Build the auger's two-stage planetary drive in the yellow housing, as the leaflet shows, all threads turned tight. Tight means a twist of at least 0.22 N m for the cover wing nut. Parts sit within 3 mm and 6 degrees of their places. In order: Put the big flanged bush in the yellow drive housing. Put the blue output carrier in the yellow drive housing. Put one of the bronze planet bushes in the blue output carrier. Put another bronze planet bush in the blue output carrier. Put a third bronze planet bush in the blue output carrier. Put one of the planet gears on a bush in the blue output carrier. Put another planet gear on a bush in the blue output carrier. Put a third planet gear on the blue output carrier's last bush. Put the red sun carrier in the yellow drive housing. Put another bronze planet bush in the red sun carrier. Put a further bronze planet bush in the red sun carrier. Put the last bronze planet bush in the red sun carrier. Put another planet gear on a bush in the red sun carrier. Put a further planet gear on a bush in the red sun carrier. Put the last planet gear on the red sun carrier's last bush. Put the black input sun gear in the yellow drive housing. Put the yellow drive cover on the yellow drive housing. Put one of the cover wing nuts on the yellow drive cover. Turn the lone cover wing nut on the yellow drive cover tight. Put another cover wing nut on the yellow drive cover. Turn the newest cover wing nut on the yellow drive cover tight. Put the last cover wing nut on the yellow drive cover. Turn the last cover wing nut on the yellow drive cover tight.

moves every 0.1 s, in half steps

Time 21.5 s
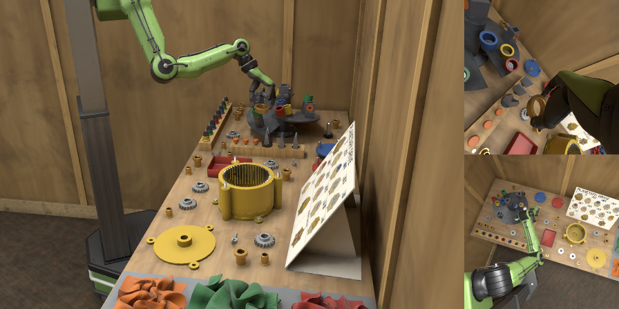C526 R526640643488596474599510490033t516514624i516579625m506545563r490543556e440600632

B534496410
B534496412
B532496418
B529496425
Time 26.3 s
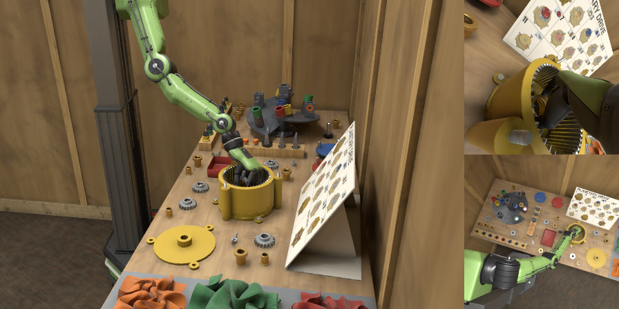C526 R510680557485596475586500449033t516514624i516579625m506545563r490543556e440595611

hold
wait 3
R500500502500498500500
R502504502
R502506502
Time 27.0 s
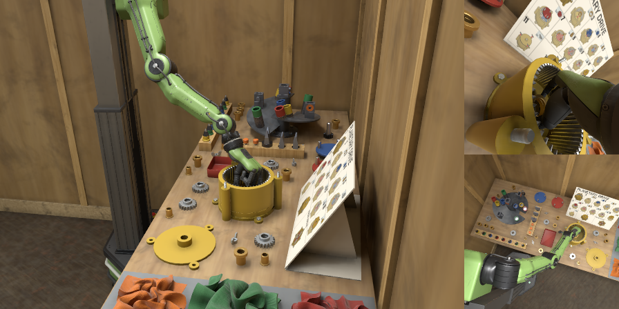C526 R510681557485596475586500450033t516514624i516579625m506545563r490543556e440595611

R502504502
R500502502500498500500
R500502502
R500502500
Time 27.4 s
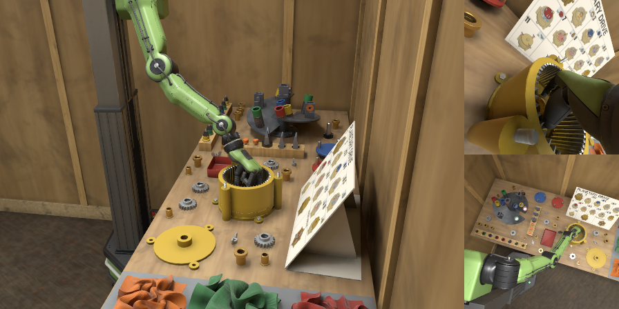C526 R510681558485596475587500450033t516514624i516579625m506545563r490543556e441595611

R500502500
R500504500
R498506500
R498504498500498500500
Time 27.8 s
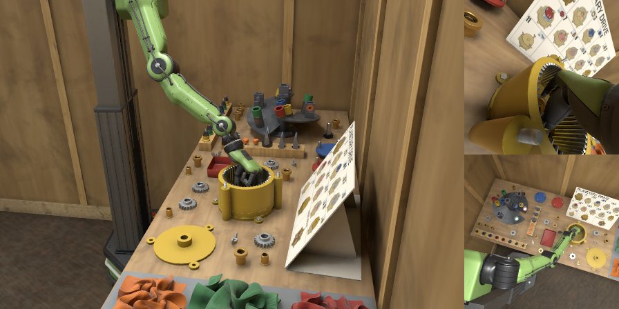C526 R510682558486596475587500450033t517513624i516578625m506545563r490543556e442595612

R498504498
R498506498
R500508498
R498508498
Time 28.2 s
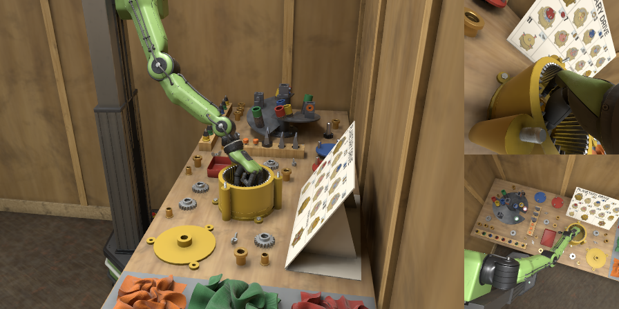C526 R510682558486596475587500451034t517513624i516578625m506545563r490543556e443595612

R499510496t500527495i502475495
R499510496500498500500
hold
R497508496
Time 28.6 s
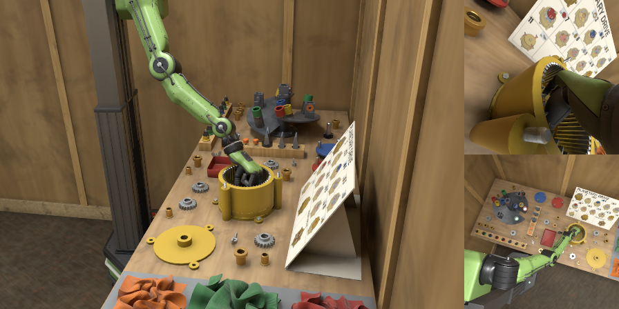C526 R510683558487596474588499452034t517512624i516577625m506545563r490543556e444594612

hold
R500502498
R500502498500500500500
hold
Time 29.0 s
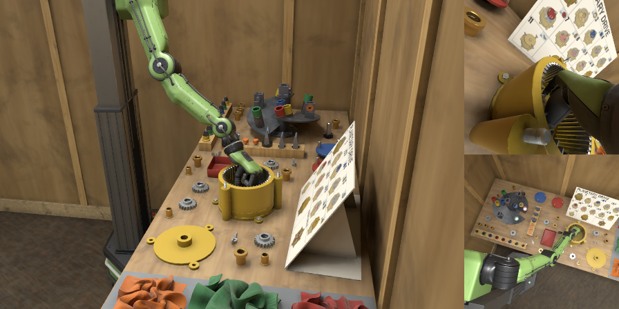C526 R510683558487596474588499452034t517512624i515577625m506545563r490543556e444595612

hold
hold
hold
hold
R498502498
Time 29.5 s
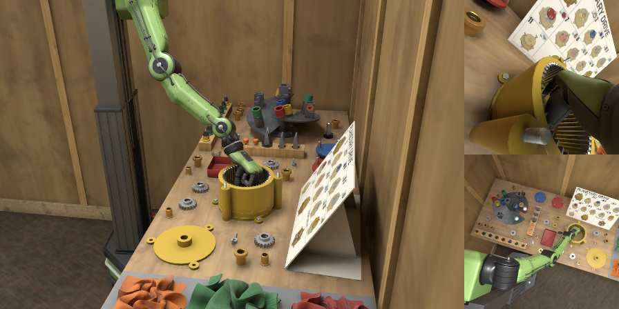C526 R510683558487596474588499452034t517512624i515577625m506545563r490543556e444595612

R496502499
Rt498528495
R496504499t499530494
R496506499
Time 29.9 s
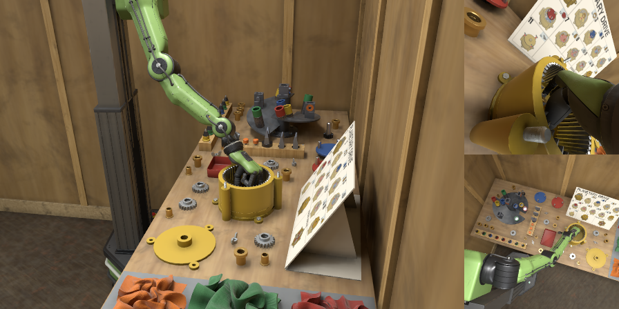C526 R510683558487596474588499452034t516512624i515577625m506545563r490543556e443595612

Rt499528494
R496506499
R496508499
hold
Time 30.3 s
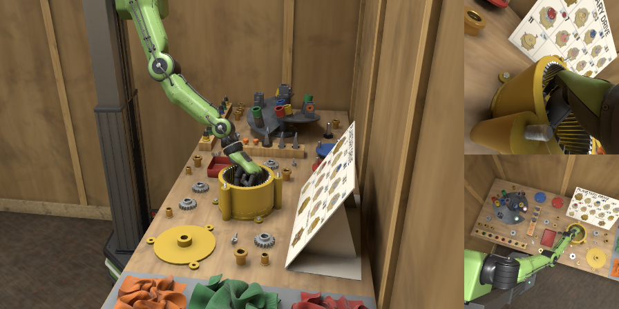C526 R510683558487596474588499452033t514513624i515578626m506545563r490543556e443595612

hold
R498506500500500502500
Rt503527495
hold
hold
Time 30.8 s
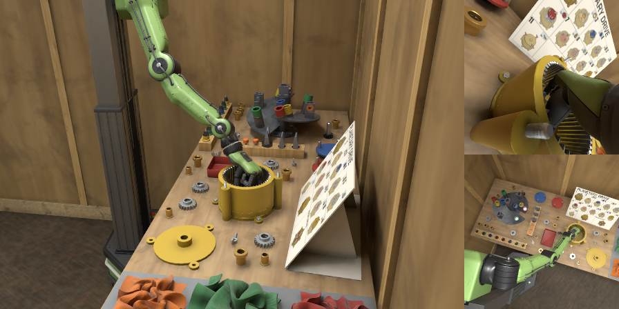C526 R510683558487596474588499453033t514513624i515578626m506545563r490543556e443595612

R500500500500500500500
hold
hold
hold
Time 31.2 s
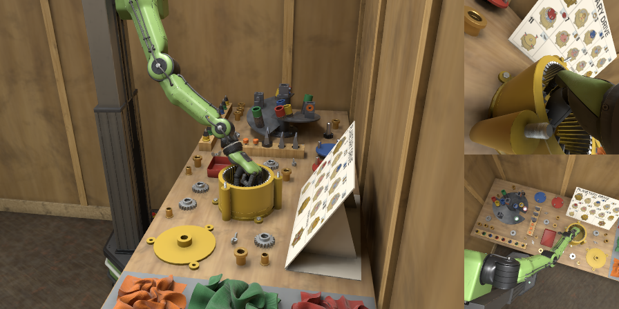C526 R510683558487596474588499453033t514513624i515578626m506545563r490543556e443595612

R500498500
hold
Rt503528494
hold
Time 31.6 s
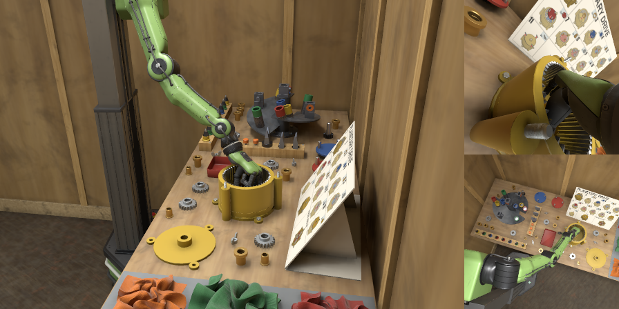C526 R510683558487596474588499453033t515513624i515578626m506545563r490543556e443595612

R500500500t502523496i502480496
Rt500509499i500492499
Rt500499500i500501500
Rt500498500i500502500
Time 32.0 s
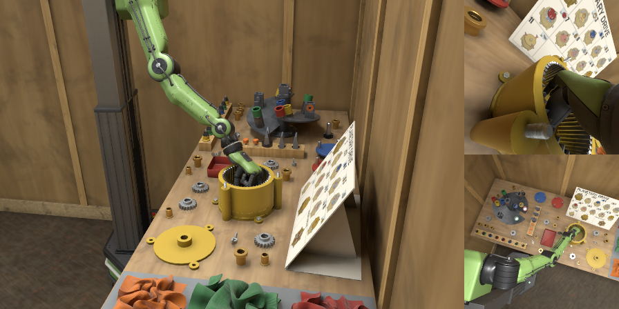C526 R510683558487596474588499453035t515512624i515579626m506545563r490543556e443595612

Rt500497500i500502500
Rt500496500i500503500
Rt500496500i500504500m500499505r500498504
Rt500498500m500498507r500497506
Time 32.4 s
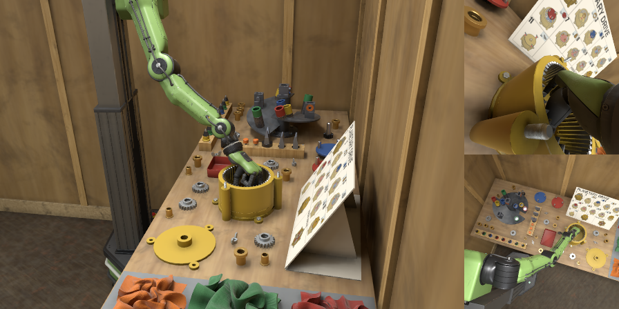C526 R510683558487596474588499453041t515508624i515583626m506544564r490543557e443595612

Rm500498508r500497507
R500492500t500501500m500500506r500499505
R500482500500504498500m500501504r500500504
R498464498500508498500
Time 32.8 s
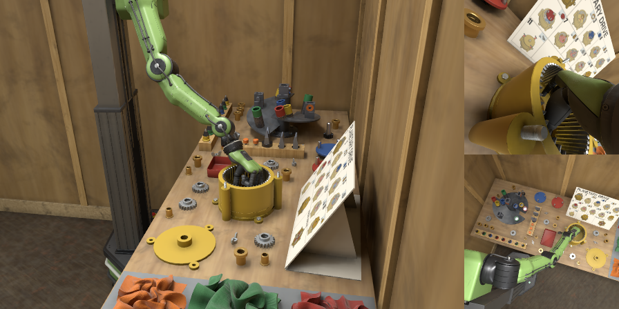C526 R510682558488596474587498452041t515508624i515585626m506543573r490540565e441595612

R498448498500510500500
R500430498500516500500m500500501
R500420500500520500500
R500416500500522500500
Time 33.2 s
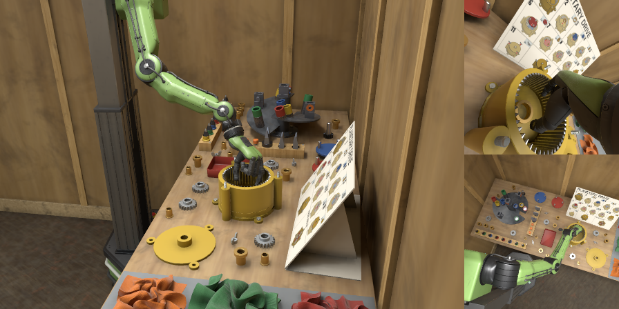C526 R510668558485596476582498442041t515508624i515585626m506544574r490540566e432595607

R500422502500522500500
R500438500500520500500
R498458500500514502500
R500478500500508502500
